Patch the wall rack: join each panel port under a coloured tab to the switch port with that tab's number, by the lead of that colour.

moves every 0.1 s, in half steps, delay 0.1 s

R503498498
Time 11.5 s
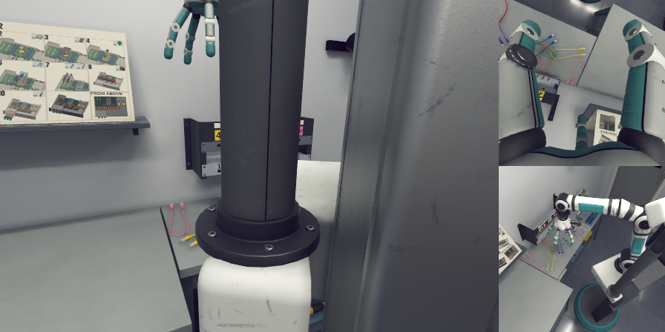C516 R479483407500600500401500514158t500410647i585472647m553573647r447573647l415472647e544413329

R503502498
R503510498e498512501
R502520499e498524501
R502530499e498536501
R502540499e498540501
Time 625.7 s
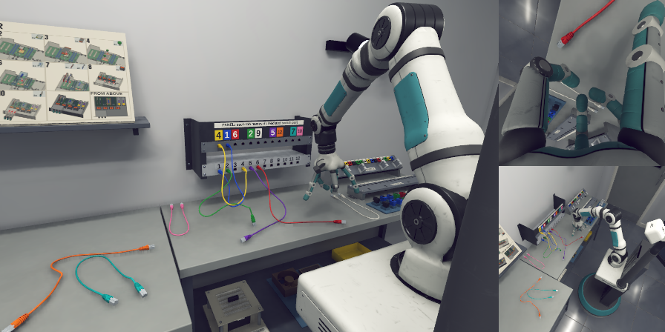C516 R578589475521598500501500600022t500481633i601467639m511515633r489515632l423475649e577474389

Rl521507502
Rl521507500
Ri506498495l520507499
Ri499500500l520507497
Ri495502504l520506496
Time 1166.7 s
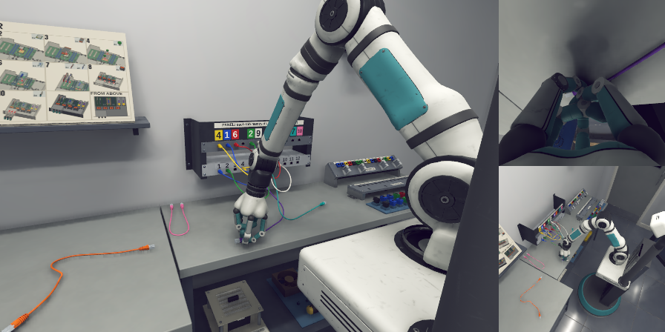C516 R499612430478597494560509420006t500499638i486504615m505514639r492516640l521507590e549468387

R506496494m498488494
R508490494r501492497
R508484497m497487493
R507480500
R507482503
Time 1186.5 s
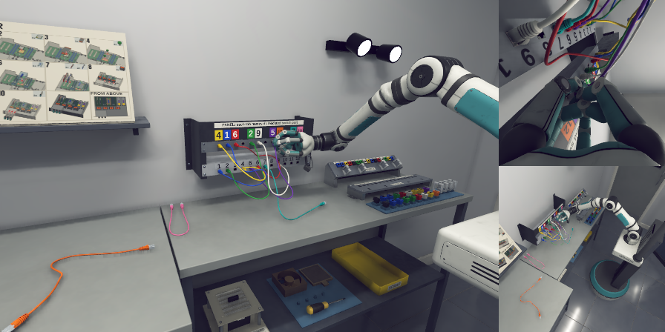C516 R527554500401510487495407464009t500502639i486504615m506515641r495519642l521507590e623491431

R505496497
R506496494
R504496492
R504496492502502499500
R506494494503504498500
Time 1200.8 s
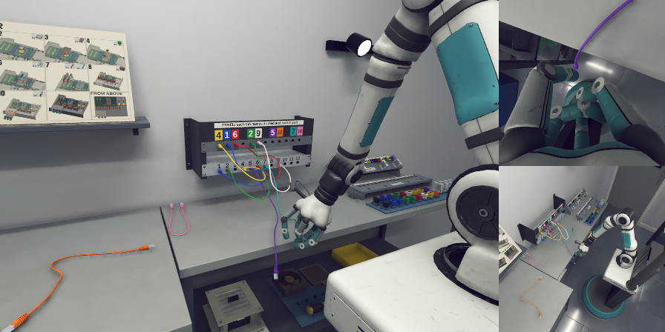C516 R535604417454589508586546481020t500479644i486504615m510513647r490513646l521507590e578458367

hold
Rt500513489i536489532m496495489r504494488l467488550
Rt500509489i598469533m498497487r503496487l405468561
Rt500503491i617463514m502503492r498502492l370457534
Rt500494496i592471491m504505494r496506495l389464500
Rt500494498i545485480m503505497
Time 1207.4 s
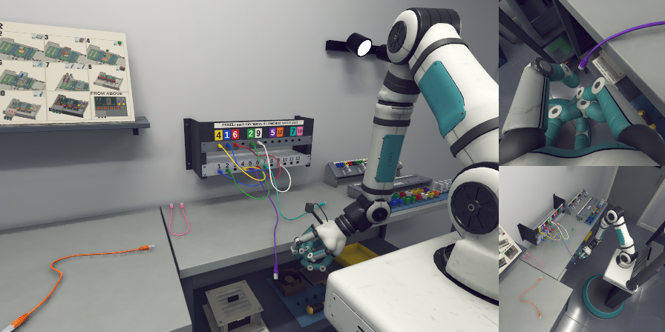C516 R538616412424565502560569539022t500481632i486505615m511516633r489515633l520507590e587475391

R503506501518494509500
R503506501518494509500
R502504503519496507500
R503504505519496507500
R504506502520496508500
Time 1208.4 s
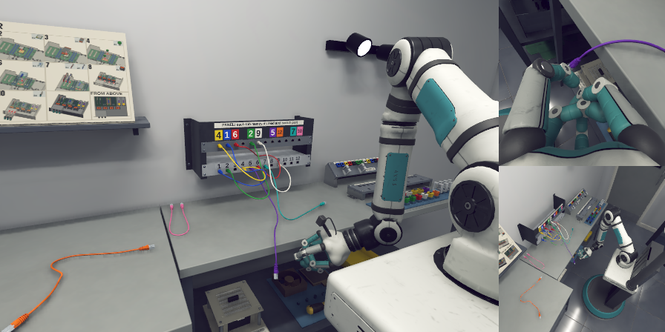C516 R539620415415551517548556567022t500481632i486505615m511516633r489515633l520507590e592486400

R506506506524500503500
R508504504524502503500
R508506504523502501500
R509506506524502500500
R507504503517502500500
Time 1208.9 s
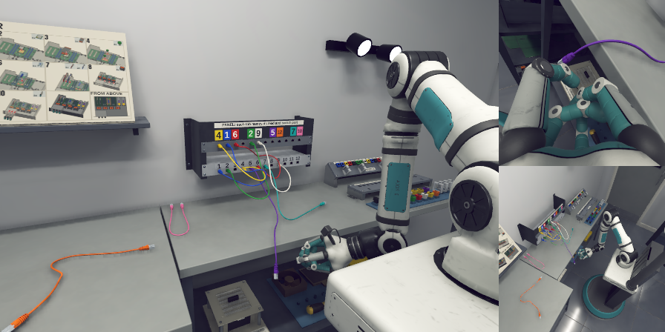C516 R541621417415544528547542578022t500481632i486505615m511516633r489515633l520507590e595492404

hold
R502498499
hold
hold
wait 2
R499498498
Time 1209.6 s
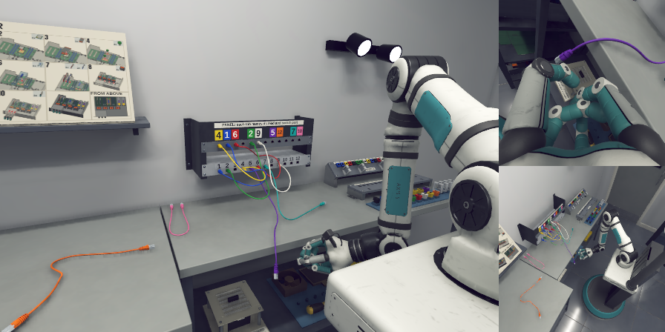C516 R542622417415542531547538579022t500481632i486505615m511516633r489515633l520507590e596494405

hold
R499500498
hold
hold
hold
R478504493500488510500
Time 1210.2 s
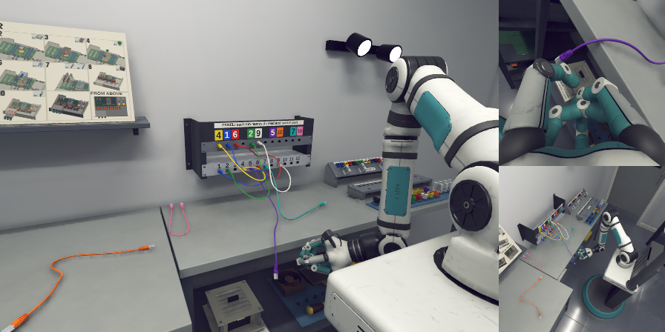C516 R541622417415542531547538579022t500481632i486505615m511516633r489515633l520507590e595494405

R458510488500474517500
R449514486499470520500
R452514486499472520500
R460510491498482516500
R472506497
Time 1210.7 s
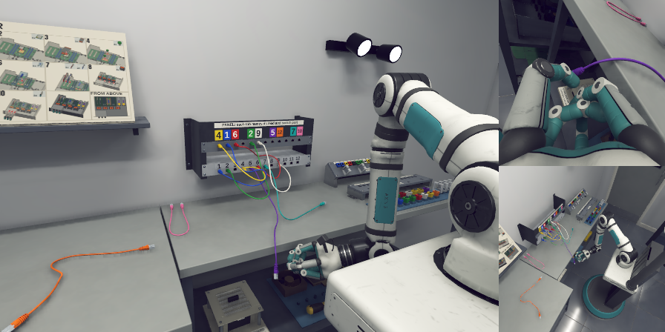C516 R532624415406532515529543586022t500481632i486505615m511516633r489515633l520507590e591504410

R478504500
R483504500
R486504500
R486502505m501500500
R486502505
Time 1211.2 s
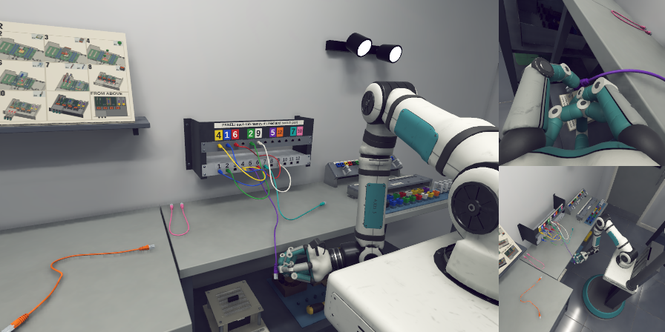C516 R525626413404527511522545587021t500481632i486505615m510515633r489515633l520507590e585508411

R487502506
R487502506
hold
hold
hold
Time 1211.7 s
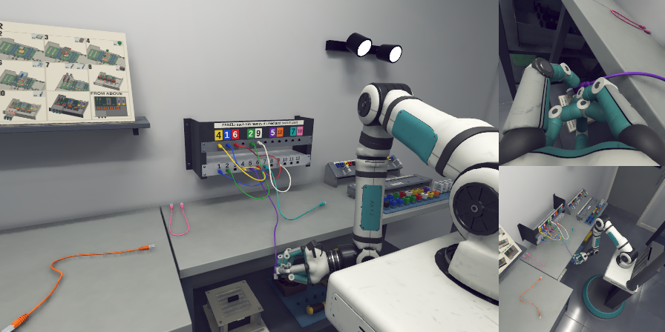C516 R523627413404527513524545586020t500481632i486505615m510513632r489515633l520507590e583508411

hold
R494498509499500496500
R492498510499508491500
R492498510499512488500
R494498509500512490500
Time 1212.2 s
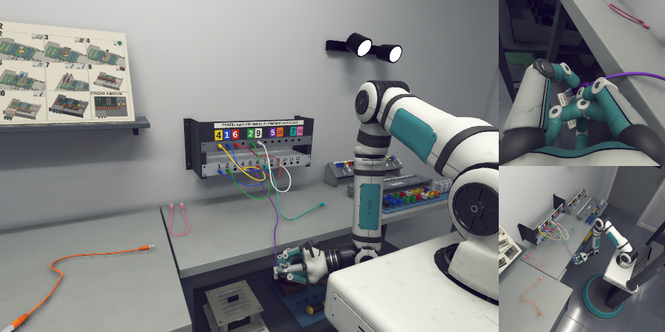C516 R523627414406529517529544585019t500481632i486505615m509512632r489515633l520507590e581507411

R496498508500508493500
R499496506
hold
R501496504500496500500
hold
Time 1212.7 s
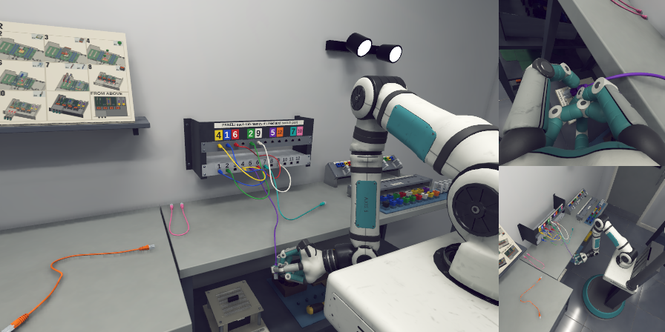C516 R522627415409534524537543582019t500481632i486505615m508513632r489515633l520507590e578505409

hold
R501496502502504499500
R504494499502508499500
R503494498502506499500
hold
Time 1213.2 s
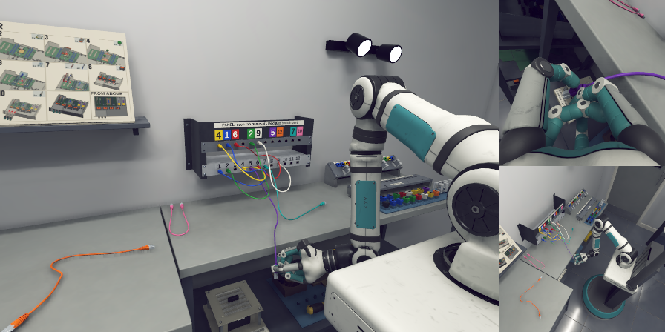C516 R522626415410534527540542581021t500481632i486505615m511515633r489515633l520507590e577504409

hold
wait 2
Rt500505505m495493501r505493501
Rt500511507
Rt500515501m495493501r505493501
Rt500520494m494492497r506491497
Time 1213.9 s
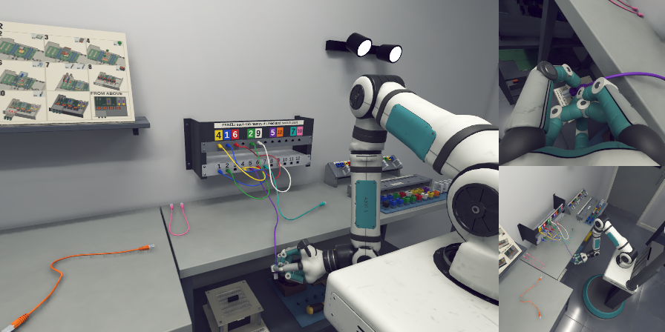C516 R522626415410534528541542581012t500485637i486505615m508511634r492511634l520507590e577504409

Rt500524485m493491495r506491496
Rt500526481m493491495r506489494
Rt500526480m494489493
Rt500525480
Rt500525479
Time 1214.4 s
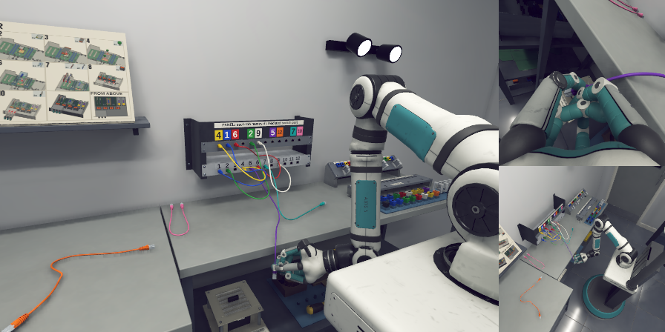C516 R522626415410534528541542581006t500495639i486505615m505511637r493515639l520507590e577504409

Rt500525479m494486491r505485491
hold
hold
hold
hold
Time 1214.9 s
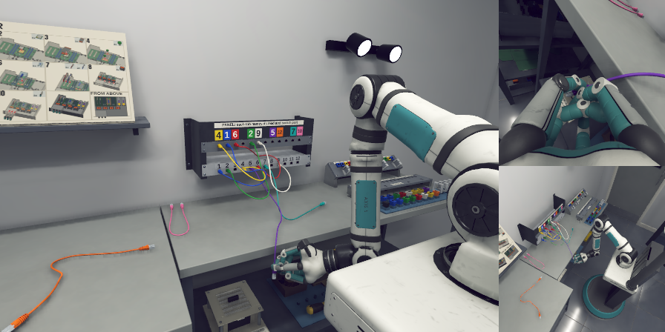C516 R522626415410534528541542581007t500498641i486505615m505513638r493517641l520507590e577504409

hold
R503498493500502500500t500516488
R505498489499502498500t500515488
R505498489r505486491
R506494491t500516487
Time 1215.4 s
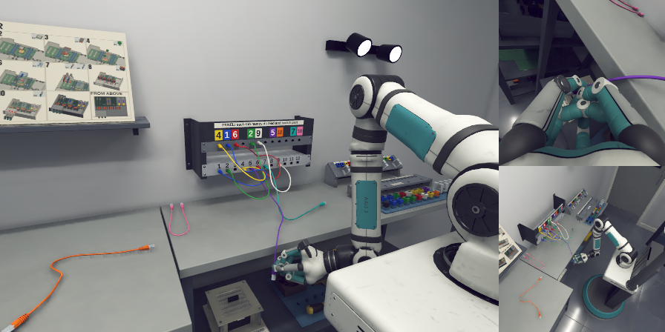C516 R523626414411535528542542581005t500499641i486505615m504513639r493517641l520507590e577504409

R507492488
R507490486
R509488484
R509488484
R505492489
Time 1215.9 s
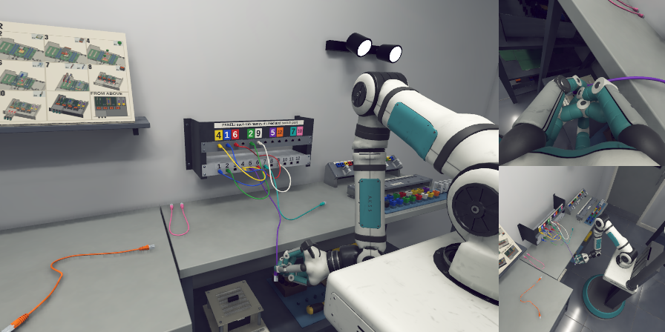C516 R524625411411535528542542581005t500499641i486505615m504513639r492517641l520507590e578502408

R501496494
hold
hold
R506476498496484505500
R513454498493468507500
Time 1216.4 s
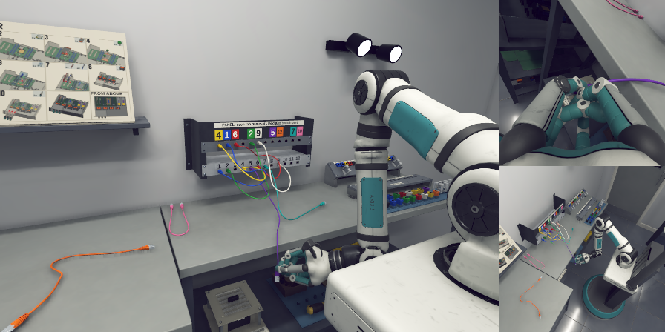C516 R525624409411535528542542581006t500500641i486505615m504513639r492517641l520507590e578501408

R518444502493460504500
R515446504493458500500
R513446508495460496500
R511444509497460492500
R511444512498462487500
